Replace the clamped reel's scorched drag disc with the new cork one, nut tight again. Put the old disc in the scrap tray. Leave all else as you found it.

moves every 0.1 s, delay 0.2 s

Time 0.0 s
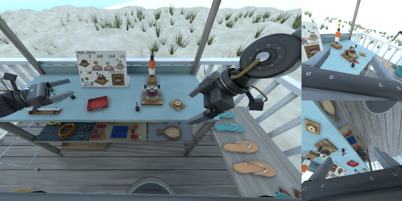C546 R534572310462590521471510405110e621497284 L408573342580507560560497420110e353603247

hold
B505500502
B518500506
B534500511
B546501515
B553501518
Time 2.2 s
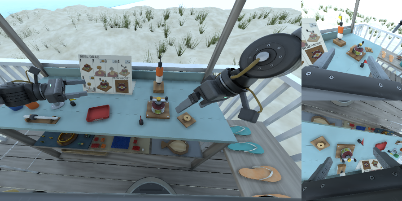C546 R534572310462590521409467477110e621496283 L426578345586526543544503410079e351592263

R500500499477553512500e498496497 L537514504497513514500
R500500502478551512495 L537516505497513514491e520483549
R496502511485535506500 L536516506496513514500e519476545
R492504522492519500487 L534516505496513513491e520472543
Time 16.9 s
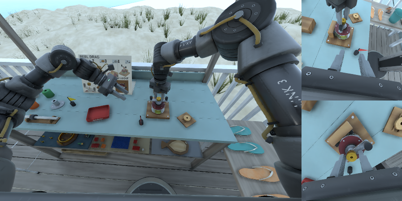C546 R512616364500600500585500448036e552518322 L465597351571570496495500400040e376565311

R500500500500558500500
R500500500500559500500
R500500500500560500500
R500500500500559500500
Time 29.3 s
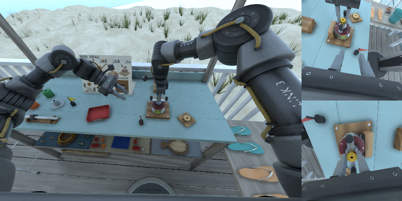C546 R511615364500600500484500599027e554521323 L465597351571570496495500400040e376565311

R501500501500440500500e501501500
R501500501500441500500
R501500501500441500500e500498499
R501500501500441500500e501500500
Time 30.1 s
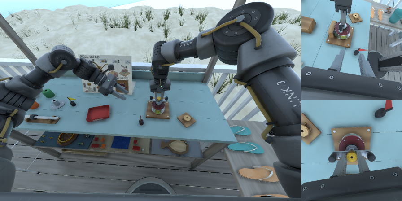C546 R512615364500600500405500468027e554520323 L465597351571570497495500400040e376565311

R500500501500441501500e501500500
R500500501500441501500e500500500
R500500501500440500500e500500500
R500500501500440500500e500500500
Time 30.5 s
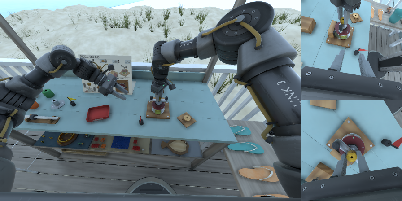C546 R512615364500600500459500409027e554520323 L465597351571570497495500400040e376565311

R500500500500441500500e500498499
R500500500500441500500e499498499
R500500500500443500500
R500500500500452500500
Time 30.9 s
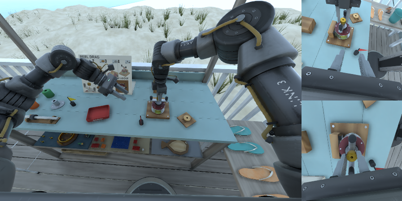C546 R512615364500600500529500404027e554520323 L465597351571570497495500400040e376565311

R500500500500464500500
R500500500499480500500
hold
hold
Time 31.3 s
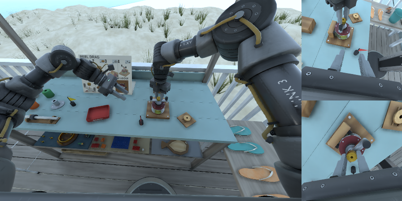C546 R512615364500600500584500446027e552517321 L465597351571570496495500400040e376565311

hold
R500500500500500500510
R500500500500500500509
hold
hold
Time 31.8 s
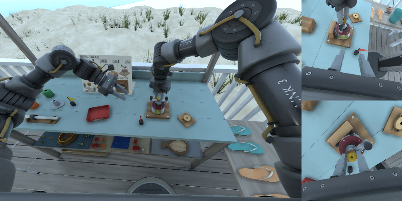C546 R511615364500600500586500448027e552517321 L465597351571570496495500400040e376565311

R500500500500512500500
R500500500500534500500
R501500500500552500500
R501500500500558500500
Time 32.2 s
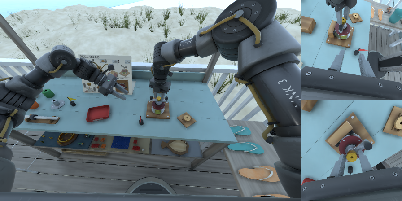C546 R511615364500600500580500440036e552518322 L465597351571570496495500400040e376565311

R500500500500559500500
R500500500500559500500
R500500500500559499500
R500500499500558499500
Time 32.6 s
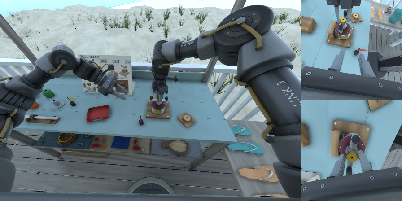C546 R511615364500600500512500401036e556524324 L465597351571570496495500400040e376565311

R500501499500559500500
R500500500500559500500e503507502
R500500500500559500500e500503501
R500499500500559500500e499499500
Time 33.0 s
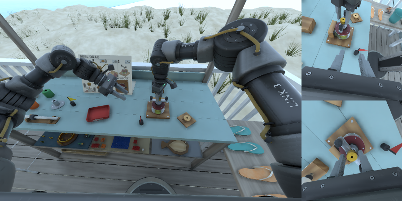C546 R512615364500600500444500417036e557528326 L465597351571570496495500400040e376565311

R500500500500559500500e500499500
R500500500500558500500
R500500500500558500500e499502501
R500500500500559500500e498497499
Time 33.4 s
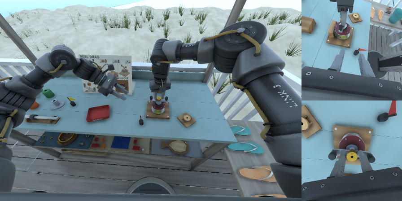C546 R512615364500600500401500484036e558528326 L465597351571570496495500400040e376565311

R500500500500559499500e498498499
R500500499500559499500e499498499
R500500500500559500500e500500500
R501500500500559500500e500500500
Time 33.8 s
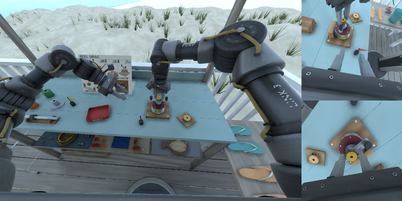C546 R511615364500600500427500569036e557528326 L465597351571570496495500400040e376565311

R500500500500559500500e500500500
R500500500500559500500e500499500
R500500500500559500500e500500500
R500500500500559500500e500500500
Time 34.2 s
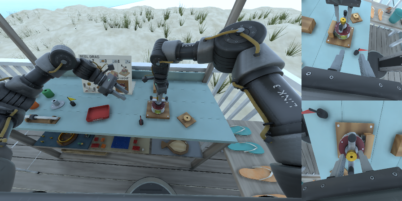C546 R512615364500600500490500600036e557528326 L465597351571570496495500400040e376565311

R500500500500559500500e500503501
R500500500500559500500e500500500
R500500500500553500500
R500499499500542500500
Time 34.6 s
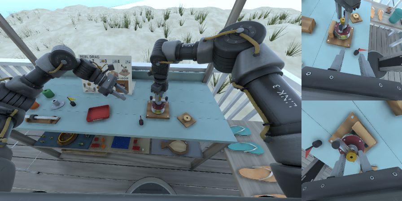C546 R511615364500600500566500575036e557529326 L465597351571570496495500400040e376565311

R500500499500527500500
R501500500500513500500
hold
R500500500
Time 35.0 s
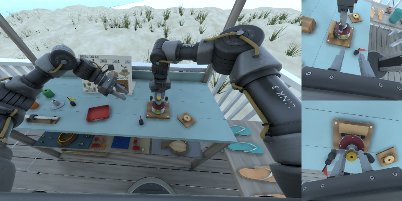C546 R512615364500600500597500523036e558531327 L465597351571570496495500400040e376565311

R500500500500499500478
hold
R500500500
hold
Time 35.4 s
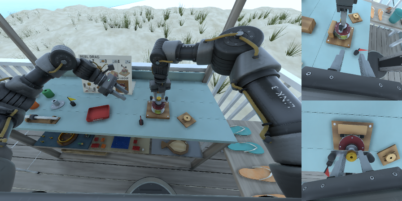C546 R512615364500600500598500522028e558531327 L465597351571570496495500400040e376565311

hold
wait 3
R501500500500478500500
R501500500500455500500e496487496
R501500500500441500500
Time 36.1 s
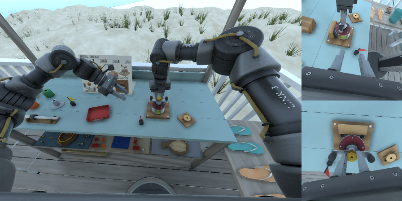C546 R511615364500600500597500523026e558531327 L465597351571570496495500400040e376565311

R501500500500441500500
R501500500500441500500
R501500500500441500500e494485494
R501500500500440500500
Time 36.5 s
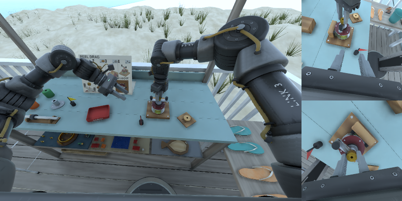C546 R511615364500600500553500585026e557526325 L465597351571570496495500400040e376565311

R501500500500440500500
R501500500500440500500e496493497
R501500500500441500500e499498499
R501500501500440500500e500500500
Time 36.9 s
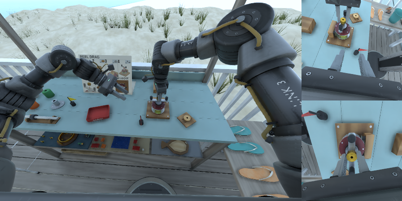C546 R511615364500600500464500593026e554520323 L465597351571570496495500400040e376565311

R501500501500441500500e500500500
R501500501500441500500e501499499
R501500501500441500500e501501500
R501500501500441500500e501501500
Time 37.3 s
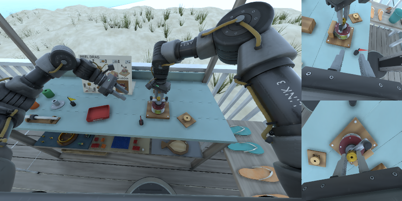C546 R511615364500600499407500537026e554520323 L465597351571570497495500400040e376565311

R501500501500441500500e501500500
R501500501501442500500e501498499
R501500501500442501500e500498499
R500500501500441501500e500498499
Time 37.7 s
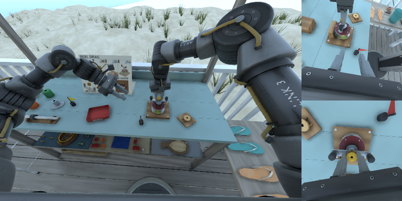C546 R512615364500600500409500458026e554520323 L465597351571570497495500400040e376565311

R500500501500441500500e499500500
R500500501500441500500e501501500
R500500501500440501500e502500500
R500500501500441501500e501499500
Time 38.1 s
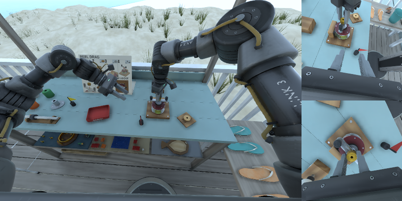C546 R512615364501600500459500409026e553520323 L465597351571570497495500400040e376565311

R500500500500441500500e500499500
R500499500500441500500e500500500
R500498500500443500500
R500498500500452500500
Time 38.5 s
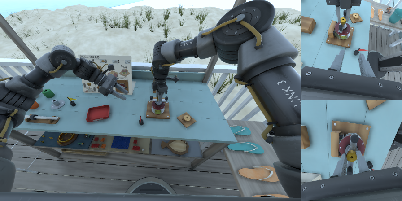C546 R512615364500600500538500408026e553520323 L465597351571570496495500400040e376565311

R500498500500465500500
R500498500500480500500
hold
hold
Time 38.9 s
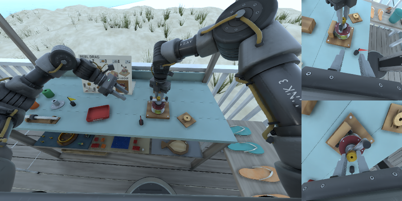C546 R512614364500600500584500446026e552517321 L465597351571570496495500400040e376565311

hold
hold
R500492500
R500485500
R501480501
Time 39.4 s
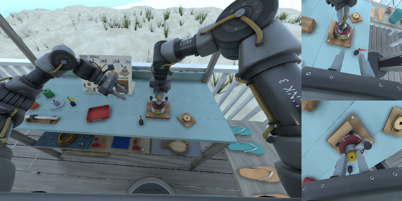C546 R512614364500600500586500448026e552516321 L465597351571570496495500400040e376565311

R502481502500500501500
R502481505501500504500
R502482509503500508500 L502500501
R505479515506500513500 L511501503e507497507
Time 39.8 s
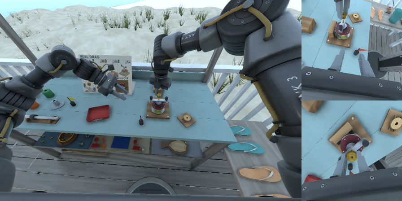C546 R512608365500600500586500448026e552513319 L465597351571570496495500400040e376565311

R508476521507500516500 L522501506e513492512
R510474525508500518500 L535501510e523492518
R510476525508500519500 L544500512
R510478525508500519500 L549501514
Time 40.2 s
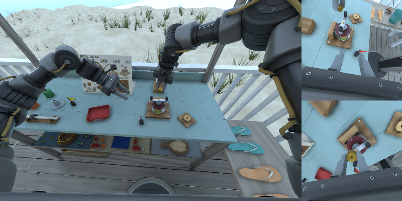C546 R514598371482598508584520449026e570510318 L471598353571571496495500400040e381563315

R510480525508500519500 L551502515500500500500
R509480526509500519500 L551506515
R510480526509500519500 L549510513
R510480526509500519500 L544516512500500500500
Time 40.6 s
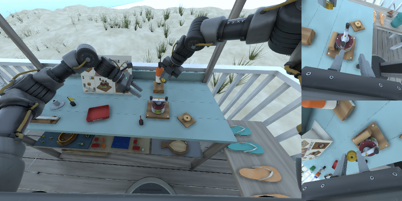C546 R518589381457588518575546453026e587514317 L490598358571571496495499400040e398563324

R510482526508500519500 L538520510
R511484527508500518500 L528520508
R512486527507500517500 L518516506501500500500
R511489523506501513500 L508509503
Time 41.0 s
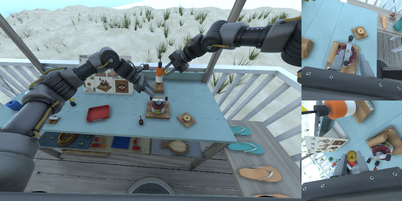C546 R521582392436572527560569459026e600522317 L507605363570571495494499400040e412565328

R507493516504500509500
R503497508502500505500
hold
hold
